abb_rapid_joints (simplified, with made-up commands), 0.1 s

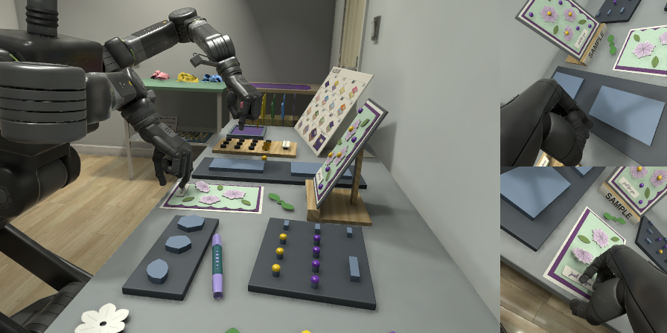R joints 100 37 -95 138 55 -91 99, 380 -83 26, -9 0 -100, 99 5 -9, 15, tips 15 26 124, 15 68 126, 6 43 74, -10 40 66, -21 39 59. L joints 136 47 -124 115 88 -42 35, 503 138 112, 0 -1 -100, -82 57 0, 0, tips 21 -44 80, 18 -46 124, 7 -44 75, -10 -40 66, -22 -39 60. Torso joints 179. Base. Camera 644 -815 325, -11 94 -32, 99 13 3
T_ROB_R: MoveAbsJ [100.3,36.7,-95.4,138.1,54.8,-91.3,99.3], v10, fine, tool0;
T_ROB_R: g_MoveTo 15.1;
T_ROB_R: Set_thumb [15.1,25.7,124.5];
T_ROB_R: Set_index [15.1,68.3,125.7];
T_ROB_R: Set_middle [6.2,43.4,74.0];
T_ROB_R: Set_ring [-10.0,40.4,66.2];
T_ROB_R: Set_little [-21.3,39.4,59.3];
T_ROB_L: MoveAbsJ [135.8,47.1,-124.0,115.5,88.3,-42.1,35.3], v10, fine, tool0;
T_ROB_L: g_MoveTo 0.0;
T_ROB_L: Set_thumb [20.7,-44.0,80.4];
T_ROB_L: Set_index [17.7,-45.6,123.7];
T_ROB_L: Set_middle [6.7,-43.6,74.8];
T_ROB_L: Set_ring [-9.9,-39.9,66.3];
T_ROB_L: Set_little [-22.4,-38.6,59.7];
Set_torso [179.2];
Set_base [0.0,0.0,0.0];

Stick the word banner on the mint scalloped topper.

T_ROB_R: MoveAbsJ [102.0,36.8,-93.5,138.3,58.0,-92.1,98.7], v80, fine, tool0;
T_ROB_R: g_MoveTo 14.9;
T_ROB_R: Set_thumb [14.4,24.9,124.4];
T_ROB_R: Set_index [14.4,68.5,126.0];
T_ROB_R: Set_middle [6.1,43.4,74.2];
T_ROB_R: Set_ring [-10.0,40.4,66.3];
T_ROB_R: Set_little [-21.0,39.2,58.8];
T_ROB_L: MoveAbsJ [135.8,47.1,-124.0,115.6,88.3,-42.1,35.4], v10, fine, tool0;
T_ROB_L: Set_thumb [20.7,-44.5,80.5];
T_ROB_L: Set_index [17.3,-47.6,124.3];
T_ROB_L: Set_middle [6.7,-43.7,74.9];
T_ROB_L: Set_ring [-9.9,-39.8,66.3];
T_ROB_L: Set_little [-22.4,-38.3,59.5];
Set_base [0.0,0.2,0.0];
